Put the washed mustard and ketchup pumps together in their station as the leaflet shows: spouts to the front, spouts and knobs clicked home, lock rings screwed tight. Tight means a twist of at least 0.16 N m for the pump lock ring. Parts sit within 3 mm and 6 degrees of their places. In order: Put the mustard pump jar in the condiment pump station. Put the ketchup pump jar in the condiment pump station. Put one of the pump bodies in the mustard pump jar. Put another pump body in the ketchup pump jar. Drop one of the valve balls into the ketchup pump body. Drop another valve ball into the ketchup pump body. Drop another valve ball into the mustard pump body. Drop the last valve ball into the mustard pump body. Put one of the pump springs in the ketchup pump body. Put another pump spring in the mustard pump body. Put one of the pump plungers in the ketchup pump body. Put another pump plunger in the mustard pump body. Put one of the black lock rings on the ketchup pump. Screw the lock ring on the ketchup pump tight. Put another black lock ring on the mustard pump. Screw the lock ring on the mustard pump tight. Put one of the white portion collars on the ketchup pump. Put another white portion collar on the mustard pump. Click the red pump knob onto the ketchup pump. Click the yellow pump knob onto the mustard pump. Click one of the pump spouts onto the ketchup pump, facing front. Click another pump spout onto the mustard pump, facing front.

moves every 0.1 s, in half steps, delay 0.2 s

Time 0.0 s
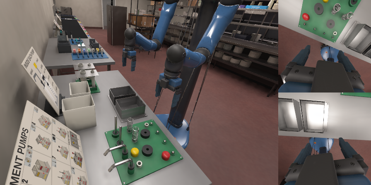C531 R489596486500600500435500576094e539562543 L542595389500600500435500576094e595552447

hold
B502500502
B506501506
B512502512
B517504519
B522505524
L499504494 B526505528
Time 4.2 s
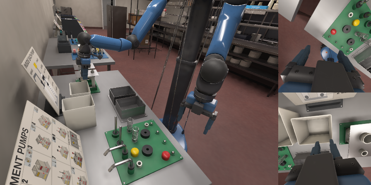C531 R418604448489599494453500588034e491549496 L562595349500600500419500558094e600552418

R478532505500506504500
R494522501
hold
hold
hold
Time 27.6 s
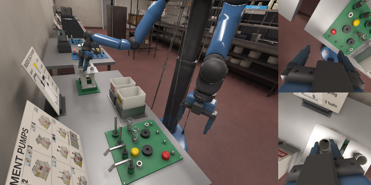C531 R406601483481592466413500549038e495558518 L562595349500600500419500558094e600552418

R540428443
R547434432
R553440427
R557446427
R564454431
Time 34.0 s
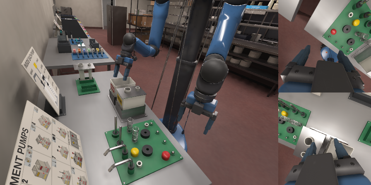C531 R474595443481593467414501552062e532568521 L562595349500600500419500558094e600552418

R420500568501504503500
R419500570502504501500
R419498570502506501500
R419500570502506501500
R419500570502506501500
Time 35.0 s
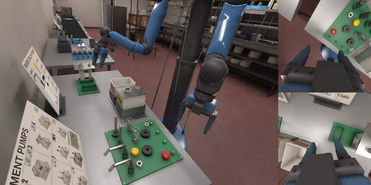C531 R430594482478592468419501559062e514565521 L562595349500600500419500558094e600552418

R419498570502506501500
R420500568502506501500
R422504569500504500500
R422506569499504502500
R426514567501506503500
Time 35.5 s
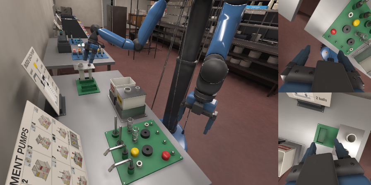C531 R408594501476592469422501562062e497559525 L562595349500600500419500558094e600552418

R434520558502506501500
R455528538
R479532518
R495522504
hold
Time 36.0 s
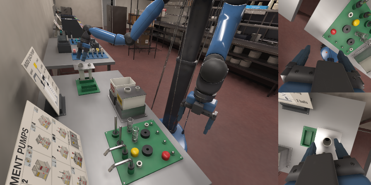C531 R391600515475592470424501565062e485552529 L562595349500600500419500558094e600552418

R501500498
hold
hold
hold
hold
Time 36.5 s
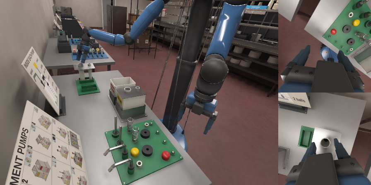C531 R391602516475592471424500565062e485552529 L562595349500600500419500558094e600552418

hold
R502516501
R499532502
R499538502
R499534502499502502500
R500520500
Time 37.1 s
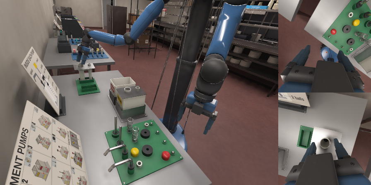C531 R391607516475592471424500565062e485552529 L562595349500600500419500558094e600552418

R503506499500500500500
hold
R500498500
hold
R500500500500500500460
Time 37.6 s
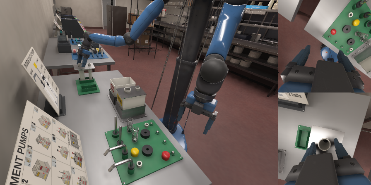C531 R391611516474592470424500566062e485552529 L562595349500600500419500558094e600552418

R500500500500500500460
R500500500500500500460
hold
R502498501500500500460
R502498501500500500490
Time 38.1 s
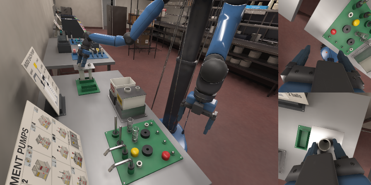C531 R390611516475592470424500566040e485552529 L562595349500600500419500558094e600552418

R500498500500500500490
R500498500500500500490
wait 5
R502476501
R502454501
R500438500
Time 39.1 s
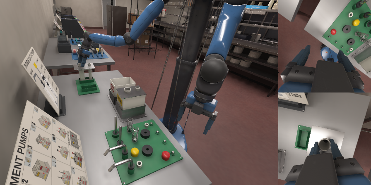C531 R391609516474592470424500566039e486553529 L562595349500600500419500558094e600552418

R507430497
R526430485
R550436470
R570446456
R579454448
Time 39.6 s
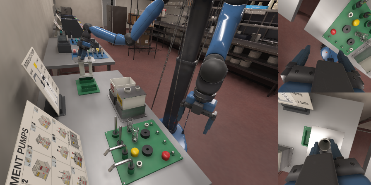C531 R396592512474592471425500566039e489555528 L562595349500600500419500558094e600552418

R585462447
R586466445
R587468443
R587470443
R588472446
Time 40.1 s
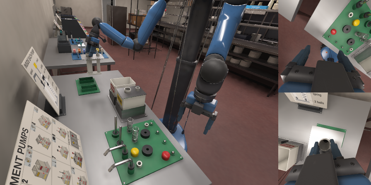C531 R418582498474592471425500566039e505563523 L562595349500600500419500558094e600552418

R588472446
R589470444
R589470444
R588470449498500503500
R591472453494500506500
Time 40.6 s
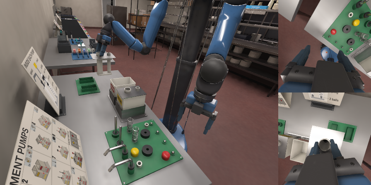C531 R442574483474592471425500566039e519567521 L562595349500600500419500558094e600552418

R592472454494498506500
R592474454495498504500
R590478450494498501500
R583486450
R565498456499500497500
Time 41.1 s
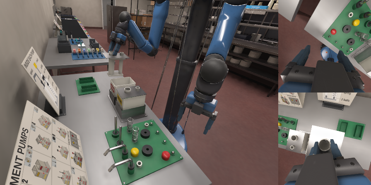C531 R466567470470589467425499566039e533568524 L562595349500600500419500558094e600552418

R545508462503500495500
R521516473507500493500
R502516485507500493500
R497508493
R498500499
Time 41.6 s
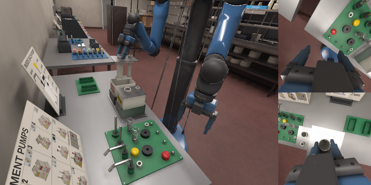C531 R476570461474592470425500566039e533568523 L562595349500600500419500558094e600552418

hold
hold
hold
hold
hold
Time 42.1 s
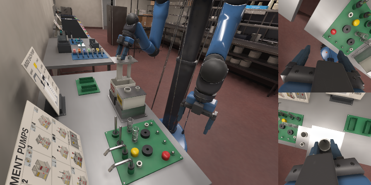C531 R476570461474592470425500566039e533568522 L562595349500600500419500558094e600552418

hold
hold
R502498501
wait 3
R502516501
R503536502
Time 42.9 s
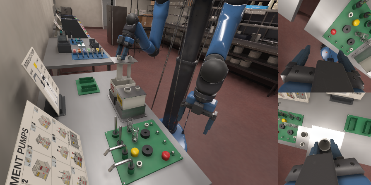C531 R476570461474592470425500566039e533568522 L562595349500600500419500558094e600552418

R502552501
R500560500501498498500
R501562503
R501562503
R502564501
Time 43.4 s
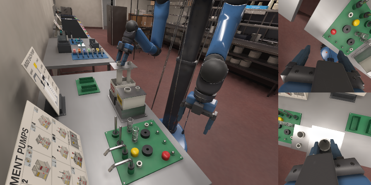C531 R476583461474592470424500565039e540569529 L562595349500600500419500558094e600552418

R502564501
R502558501
R502554501
R502538501
R502524501
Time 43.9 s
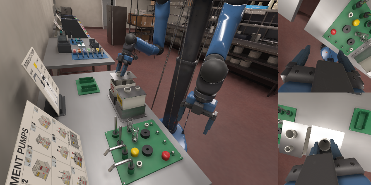C531 R476601461474592470424500565039e544568534 L562595349500600500419500558094e600552418

R502518501
R502516501
hold
R502500501
hold
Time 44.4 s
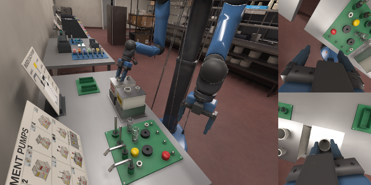C531 R476608461474592471424500565039e545568535 L562595349500600500419500558094e600552418

hold
R499498502500500500515
hold
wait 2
R502500501
hold
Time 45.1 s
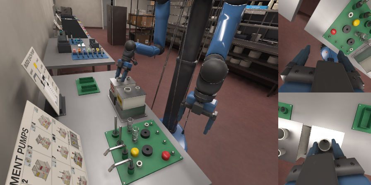C531 R476608461474592470424500565054e545568535 L562595349500600500419500558094e600552418

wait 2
R500482500
R499464502501502498500
R498454511504506498500
R493454522508510495500
R486460545512518489500
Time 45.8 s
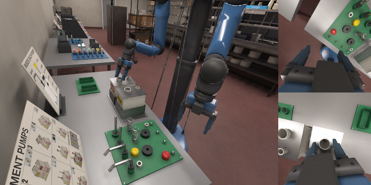C531 R476603461475592471425500566054e544568534 L562595349500600500419500558094e600552418

R478470569514522485500
R476482580515524483500
R478490578514522485500
R482496564510518487500
R487498544508512491500
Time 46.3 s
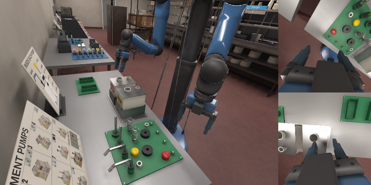C531 R471595477482597486438500578054e541568529 L562595349500600500419500558094e600552418

R493500522505506496500
R497500508
R501500503
hold
hold
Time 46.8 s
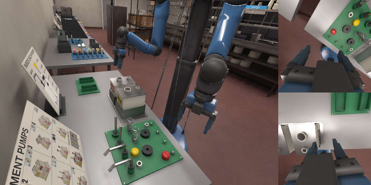C531 R469595485486599491444500583054e540569528 L562595349500600500419500558094e600552418

B500503494
B501509484
B502515473
B503520463
B503526453
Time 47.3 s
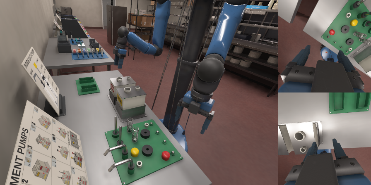C531 R470595489486599492448500585054e543569528 L557595349500600500421500562094e598552415

B504531445
B505535437
B506537431
B506540426
B506541424
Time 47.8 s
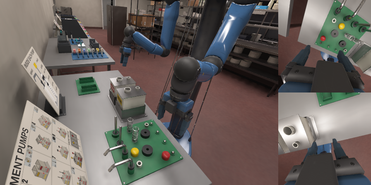C531 R480595503484599495468499595054e560569526 L535595347500600500437500578094e589552404

B506542423
B507541423
B507540425
B506538430
B505536435
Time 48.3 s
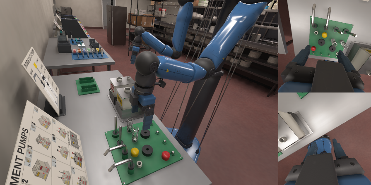C531 R498594519484599500496499600054e580569518 L505595354500600500462500592094e573552392

B504532441
B503527450
B503522460
B502516470
B501510480
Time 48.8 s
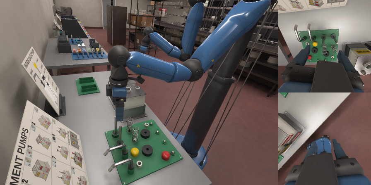C531 R513594526484599503517499598054e593569508 L485595363500600500482500598094e560552387

hold
hold
hold
hold
hold
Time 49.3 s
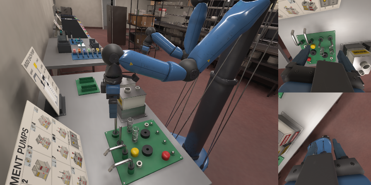C531 R515595527484599504521499598054e595569506 L482595366500600500486500599094e557552386

hold
hold
hold
hold
L516510512500498500460
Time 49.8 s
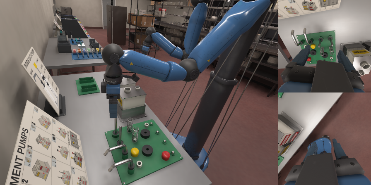C531 R515595527484599504521499598054e595569506 L482595365500600500485500599094e558552386

L533522523500494500460
L552534534500492500460
L563542542500490500500
L571550549500488500460
L573550550500488500463
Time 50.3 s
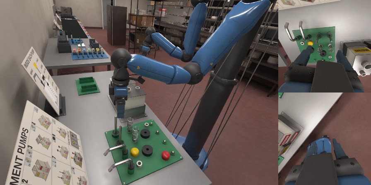C531 R515595527484599504521499598054e595569506 L492602373500600500480500598072e569559391

L574550551500488500500
L573552553500488500500
L572554552501488498500
L571554549501488498500
L572554547500488500500
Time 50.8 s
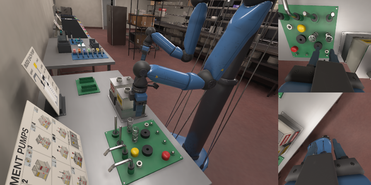C531 R515595527484599504521499598054e595569506 L512617387500600500468500595035e591567398

L569556548500488500500
L564560545502488501500
L557562538502490501500
L536554525500492500500
L514542511
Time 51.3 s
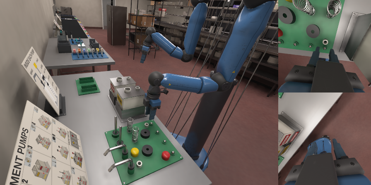C531 R515595527484599504521499598054e595569506 L530633399500600500458500591035e610569400

L503524502501498498500
L500508500
L500500500
hold
hold
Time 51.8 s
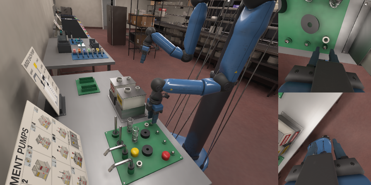C531 R515595527484599504521499598054e595569506 L532639400501600500456500590035e611569400

hold
hold
hold
L499514502
L499530502501500503500
L500534500
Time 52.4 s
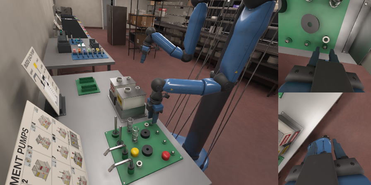C531 R515595527484599504521499598054e595569506 L532639400500600500456500590035e611569400

L500530500
L500518500
hold
hold
hold
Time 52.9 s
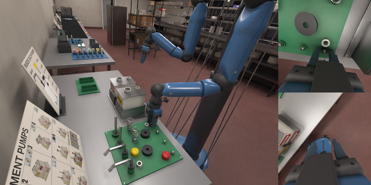C531 R515595527484599504521499598054e595569506 L532646401499600500456500590035e610569400

L500498500500500500475
hold
L500500500
hold
hold
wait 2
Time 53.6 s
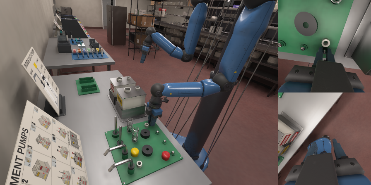C531 R515595527484599504521499598054e595569506 L532646400499600500456500590015e610569400

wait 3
L500476500500502500500
L499452502500506500500
L497426505500514500500
L492408509501520498500
L485402517499524497500
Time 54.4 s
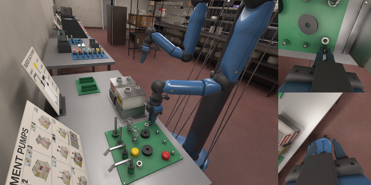C531 R515595527484599504521499598054e595569506 L532637401499600500461499592015e612569400

L475402525498524499500
L465410537500524500500
L453420549501526498500
L444434560501526498500
L437446567500524500500
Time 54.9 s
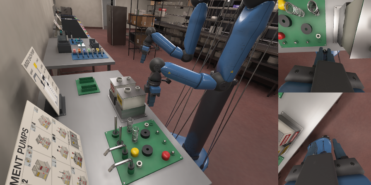C531 R515595527484599504521499598054e595569506 L524612409499600500483500599015e602568401

L434458572500524500500
L432466575500524500500
L430472574500524500500
L430476574502524501500
L429482576502524501500
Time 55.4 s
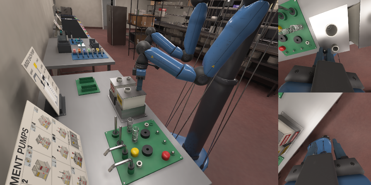C531 R515595527484599504521499598054e595569506 L506601429500600499506501600015e580564408

L428486578502524501500
L428490578502524501500
L429494576502524501500
L433502574502524501500
L439510568502522501500
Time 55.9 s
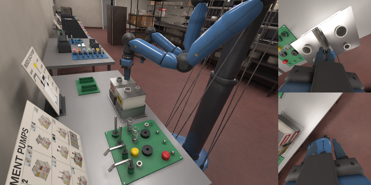C531 R515595527484599504521499598054e595569506 L486597450500600500529500596015e559551420

L457520546501516503500
L477528526501510503500
L490520508
L498506499500502500500
hold
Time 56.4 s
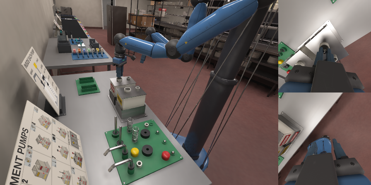C531 R515595527484599504521499598054e595569506 L476602461500600500541500591015e549541428

hold
hold
hold
hold
hold
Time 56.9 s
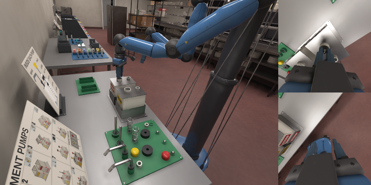C531 R515595527484599504521499598054e595569506 L476602461500600500542500591015e549541428

L500506500
L500512500
L500510500
hold
hold
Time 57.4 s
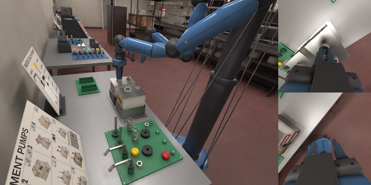C531 R515595527484599504521499598054e595569506 L476604461500600500542500591015e548540428

hold
L500498500500500500512
hold
hold
hold
hold
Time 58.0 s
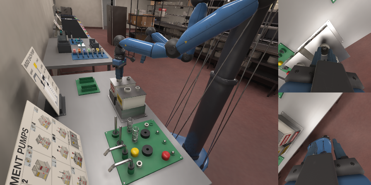C531 R515595527484599504521499598054e595569506 L476604461500600500542500591027e548540428

L501500498
hold
hold
hold
hold
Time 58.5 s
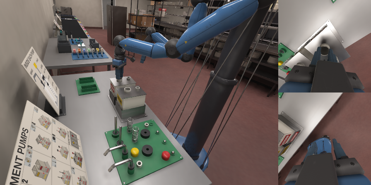C531 R515595527484599504521499598054e595569506 L476604461500600500542500591027e548540428

hold
hold
L502480497500498500508
L509464489500496500500
L530466467500492500500
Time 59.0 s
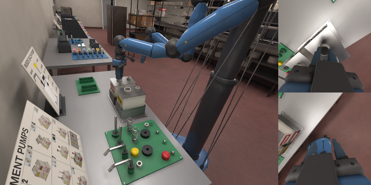C531 R515595527484599504521499598054e595569506 L476603461500600500541500591027e549541428

L551480440500488500500
L564492424500486500500
L568502420500484500500
L570510418500484500500
L570514418499484497500
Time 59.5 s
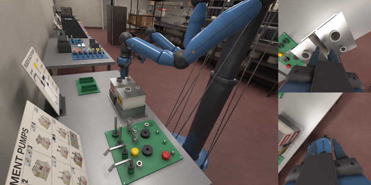C531 R515595527484599504521499598054e595569506 L489598445499600500531500595035e563555417

L568516420499484497500
L568518420498484499500
L568518420498482499500
L568516420500482500500
L567516419500484500500
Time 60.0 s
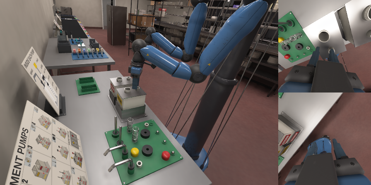C531 R515595527484599504521499598054e595569506 L508602423499600500515500599035e583565406

L567518419498486499500
L567522422498484499500
L566530424498484499500
L563540426498484499500
L557550432498484499500
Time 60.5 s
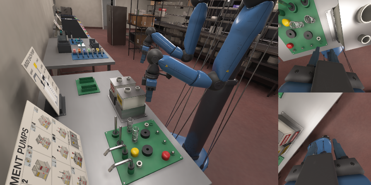C531 R515595527484599504521499598054e595569506 L526608401499600500500500600035e604568400

L549566441500484500500
L542580451500484500500
L531588465498484499500
L519590477498486499500
L507574488498490499500
